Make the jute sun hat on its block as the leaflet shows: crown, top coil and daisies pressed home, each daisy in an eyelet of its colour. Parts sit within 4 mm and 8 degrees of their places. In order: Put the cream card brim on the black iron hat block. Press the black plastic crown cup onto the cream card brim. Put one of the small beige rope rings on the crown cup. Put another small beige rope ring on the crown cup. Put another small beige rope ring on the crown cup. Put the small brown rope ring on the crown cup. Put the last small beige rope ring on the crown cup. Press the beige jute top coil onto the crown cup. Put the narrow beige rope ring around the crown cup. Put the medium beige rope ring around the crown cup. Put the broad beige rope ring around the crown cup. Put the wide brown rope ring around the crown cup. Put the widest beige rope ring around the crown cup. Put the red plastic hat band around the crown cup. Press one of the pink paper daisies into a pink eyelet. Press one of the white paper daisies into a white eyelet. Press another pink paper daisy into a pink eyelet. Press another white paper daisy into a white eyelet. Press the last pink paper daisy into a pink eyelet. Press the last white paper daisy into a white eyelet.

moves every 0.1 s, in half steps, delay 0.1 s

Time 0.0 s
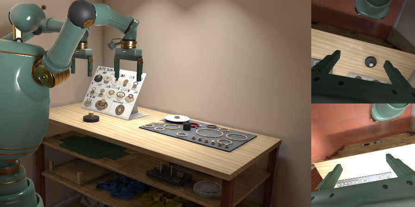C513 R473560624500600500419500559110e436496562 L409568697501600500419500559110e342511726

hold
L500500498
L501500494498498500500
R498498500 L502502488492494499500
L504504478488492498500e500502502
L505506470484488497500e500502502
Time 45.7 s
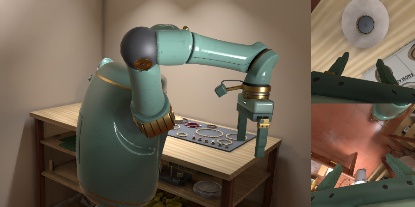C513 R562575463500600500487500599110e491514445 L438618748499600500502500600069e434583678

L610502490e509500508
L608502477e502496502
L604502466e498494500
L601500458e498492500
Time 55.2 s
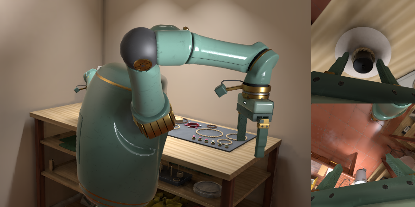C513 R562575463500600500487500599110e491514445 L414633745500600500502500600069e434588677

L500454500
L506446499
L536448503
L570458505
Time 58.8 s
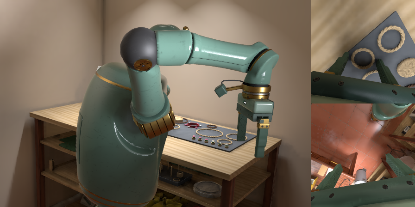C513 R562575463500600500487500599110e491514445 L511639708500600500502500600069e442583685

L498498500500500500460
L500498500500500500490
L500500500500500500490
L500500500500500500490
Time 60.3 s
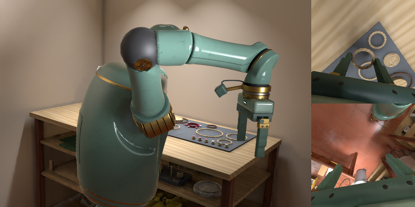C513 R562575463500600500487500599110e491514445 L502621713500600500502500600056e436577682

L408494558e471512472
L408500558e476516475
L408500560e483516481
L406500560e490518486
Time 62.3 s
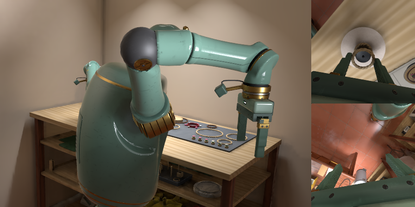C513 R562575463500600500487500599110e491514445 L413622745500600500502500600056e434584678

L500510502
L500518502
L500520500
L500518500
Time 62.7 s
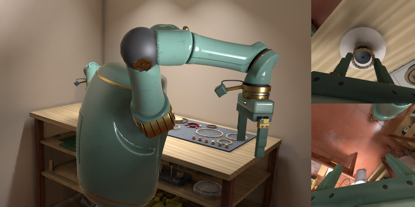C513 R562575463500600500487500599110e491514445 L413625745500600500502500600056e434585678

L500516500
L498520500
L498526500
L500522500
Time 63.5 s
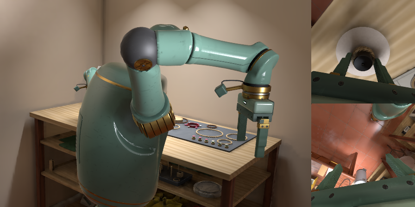C513 R562575463500600500487500599110e491514445 L413631745500600500502500600056e435588677

L500500500500498500513
L500500500500500500500
hold
L500482500
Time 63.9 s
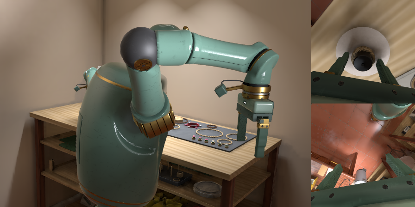C513 R562575463500600500487500599110e491514445 L413632745500600500502500600069e435588677

L500450500
L521436498
L558442494
L587462492
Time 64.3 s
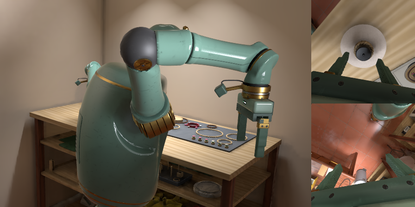C513 R562575463500600500487500599110e491514445 L419620745500600500502500600069e433585677

L603484491e481492482
L610498490
L610502488
L612502488
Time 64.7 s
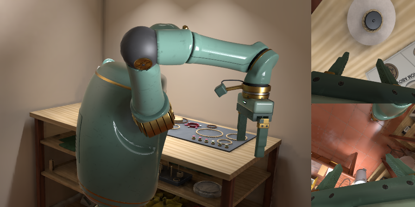C513 R562575463500600500487500599110e492514444 L442618743499600501502499600069e430583674

L614502489e512490514
L614500490e522496522
L612500490e527494527
L612500490
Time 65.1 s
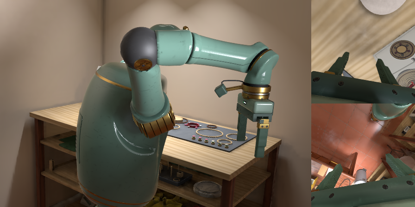C513 R562575463500600500487500599110e491514445 L466618741499600500502500600069e434581679

L612502490
L612502488e541488534
L612500488e546488535
L612500490e552486536
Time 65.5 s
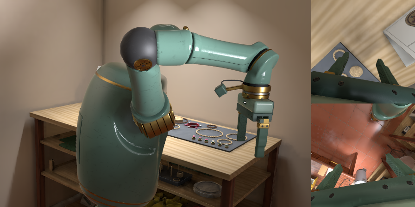C513 R562575463500600500487500599110e491514445 L490618739499600500502500600069e443578686

L612500490e560484538
L609500492e564484536
L607500491e569482533
L610498490e573480532
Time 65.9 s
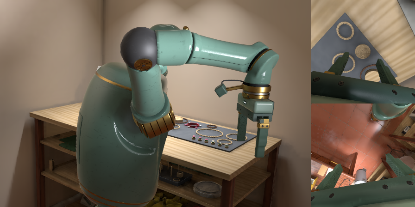C513 R562575463500600500487500599110e491514445 L514618737499600500502500600069e457574694

L610500490e578480527
L609500492
L609500492
L610498490
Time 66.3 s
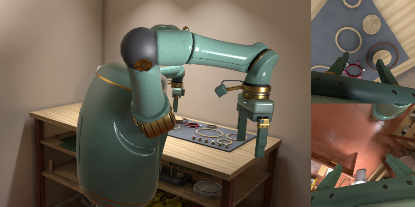C513 R562575463500600500487500599110e491514445 L538618735499600500502500600069e475569699

L610498490
L609500492
L607502491e607480491
L607504491
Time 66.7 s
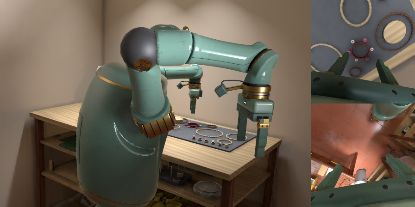C513 R562575463500600500487500599110e491514445 L561619733499600499502501600069e498565699

L609508494
L595526493
L574546495
L545544498
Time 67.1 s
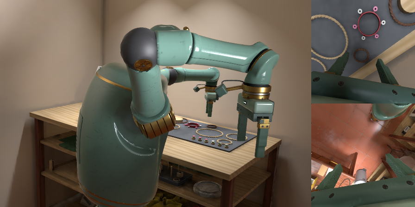C513 R562575463500600500487500599110e491514445 L582624731499600499502501600069e522566691

L518524501
hold
L500498502
hold
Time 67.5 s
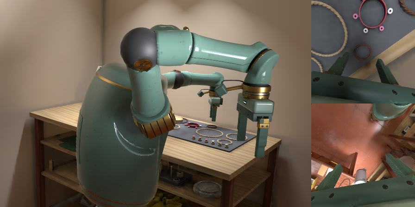C513 R562575463500600500487500599110e491514445 L584627731500600500502500600069e526568689

hold
L498526500
L498550500
L500554500
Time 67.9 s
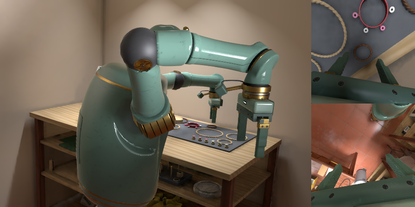C513 R562575463500600500487500599110e491514445 L584633731500600500502500600069e527570688

L500542500
L498522500
L498506500
hold
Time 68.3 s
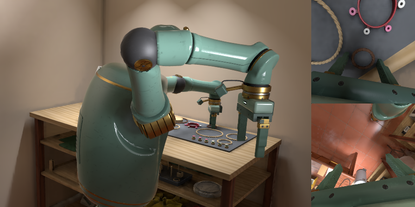C513 R562575463500600500487500599110e491514445 L584638731500600500502500600069e527573687

L500498500500500500460
L500498500500500500460
L500500500500500500460
L498498500500500500490
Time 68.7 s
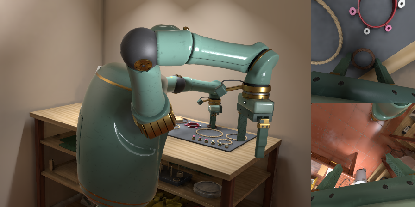C513 R562575463500600500487500599110e491514445 L585638731500600500502500600057e528573687

L498498500500500500490
L498500500500500500490
L500500500
hold
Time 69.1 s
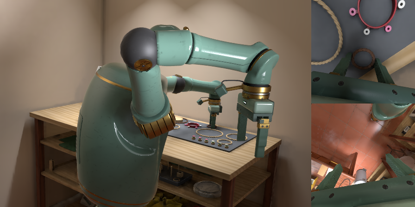C513 R562575463500600500487500599110e491514445 L585638731500600500502500600057e528573687

hold
hold
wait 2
L498478500
L498454498
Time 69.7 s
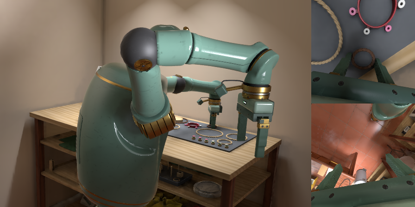C513 R562575463500600500487500599110e491514445 L585637731500600500502500600057e527572688

L492430490e470458517
L483418481
L465428461
L448450442
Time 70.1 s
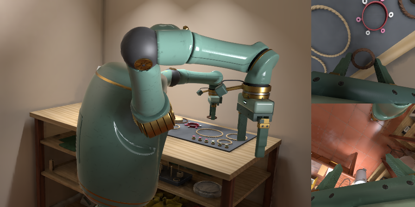C513 R562575463500600500487500599110e492514445 L581621727500600501502499600057e516564693

L438472430
L435490425
L433498423
L433500423
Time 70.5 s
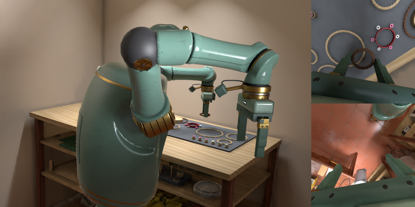C513 R562575463500600500487500599110e492514445 L567618711501600501502499600057e495564699

L438500430
L448500440
L468500464
hold
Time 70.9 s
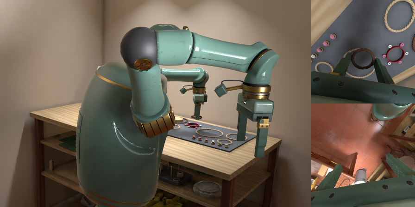C513 R562575463500600500487500599110e492514445 L557618699500600501502499600057e484566700

hold
hold
B500500501
B501501509
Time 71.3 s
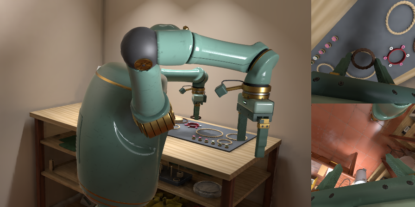C513 R562575463500600500487500599110e492514445 L557618699500600500502500600057e484566700

B503502524
B504504541
B505505554
B506506563
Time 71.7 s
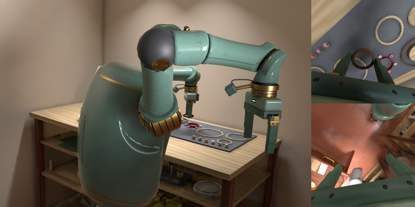C513 R574575476500600500476500597110e506514450 L542618710500600500491500600057e470566702

B506507567
B506507565
B506506557
B505504546
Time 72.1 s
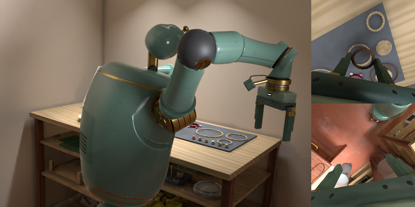C513 R589575501500600500458500591110e527514462 L514618725500600500472500596057e444566703

B503503530
B501501513
hold
hold
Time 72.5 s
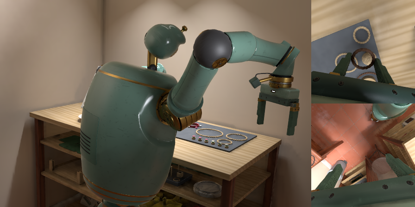C513 R593575508500600500453500588110e533514466 L505618727500600500467500594057e437566703

hold
hold
hold
hold
L462498507
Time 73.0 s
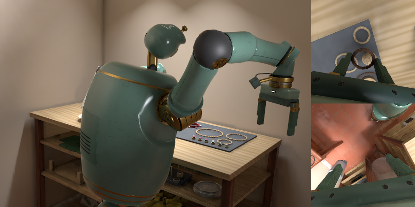C513 R593575508500600500453500588110e533514466 L505618727500600500467500594057e437566703

L422498516
L399498520
L392500521
L390500520
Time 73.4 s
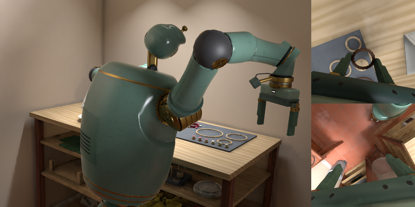C513 R593575508500600500453500588110e533514466 L489618731501600500467500594057e423570695

L388498520e439526456
L388498522e448528454
L388500522e453524455
L388500522e461518458
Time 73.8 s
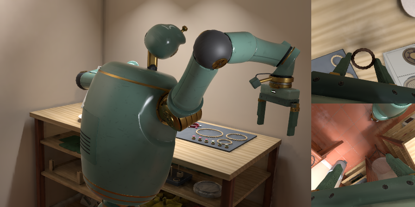C513 R593575508500600500453500588110e533514466 L465618735501600500467500594057e411576685

L390498522e468520464
L390498522
L388500524
L388500524502502502500
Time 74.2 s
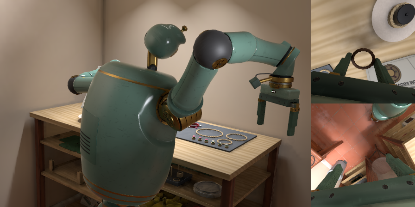C513 R593575508500600500453500588110e533514466 L441618740501600500467501594057e405579678

L390500522e493516484
L396510522e499524492
L411520518e503526494
L445520510
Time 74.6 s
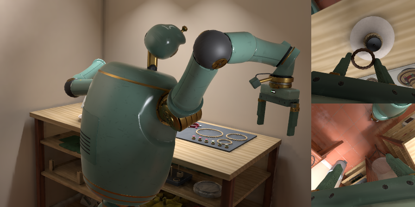C513 R593575508500600500453500588110e533514466 L418620744501600500468500595057e404583675

L481514505
L498506502
L500502502500500500500
hold
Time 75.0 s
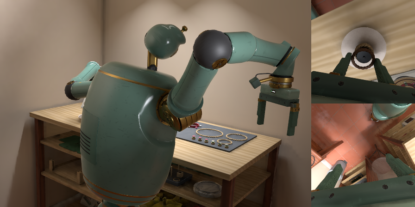C513 R593575508500600500453500588110e533514466 L413623745500600500468500595057e404585675

hold
L502504500
L500512502
L500518502
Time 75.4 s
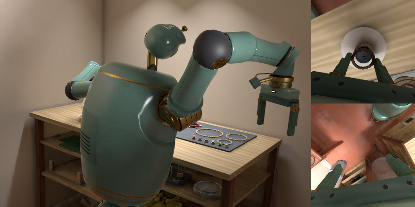C513 R593575508500600500453500588110e533514466 L413623745500600500468500595057e405585675

L500520502
L500520500
L500520500
L500512500
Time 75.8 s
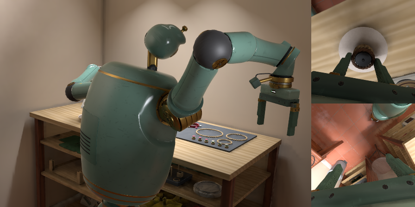C513 R593575508500600500453500588110e533514466 L413628746500600500468500595057e405587675

hold
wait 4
L498498500
hold
hold
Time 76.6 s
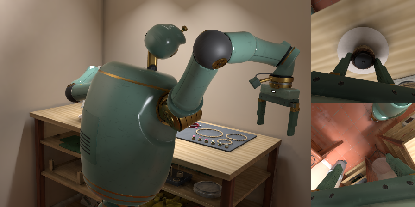C513 R593575508500600500453500588110e533514466 L413629746500600500468500595057e405587675

hold
L500500500500500500514
L500500500500500500512
hold
hold
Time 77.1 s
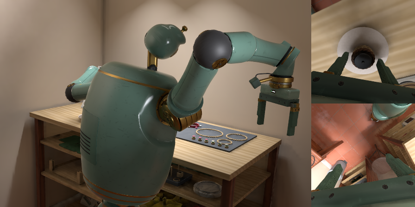C513 R593575508500600500453500588110e533514466 L413629746500600500468500595069e405587675

L500486500e502502500
L500462500
L520448493
L554448482
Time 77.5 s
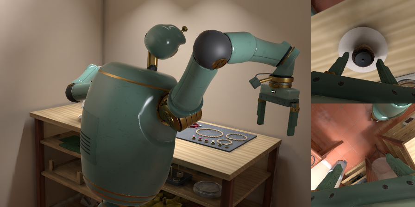C513 R593575508500600500453500588110e533514466 L414624746500600500468500595069e404584675

L582464473
L597484469e497484504
L604496466e504488509
L606500467e508486514
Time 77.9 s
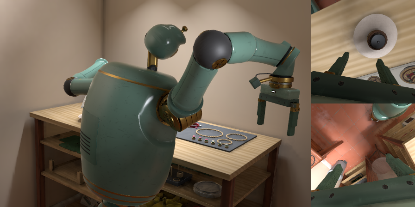C513 R593575508500600500453500588110e533514466 L432617740499600501468499595069e404579676

L606500465e512482521
L606500467e518482526
L606500467e523484531
L606502467e530486536
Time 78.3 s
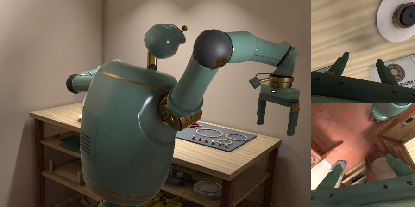C513 R593575508500600500453500588110e533514466 L454617733499600501468499595069e407576681

L606500465e537486541
L606502465
L606506467
L605514469
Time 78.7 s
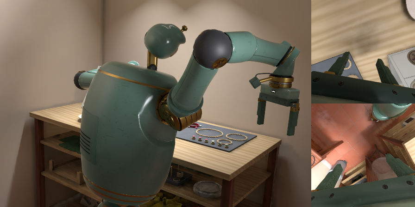C513 R593575508500600500453500588110e533514466 L477617726499600501468499595069e417571691

L593528472
L569550478
L541548485
L518524493
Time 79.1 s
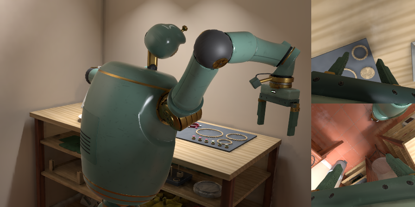C513 R593575508500600500453500588110e533514466 L495625720499600500468500595069e427569698

hold
hold
hold
L500526502
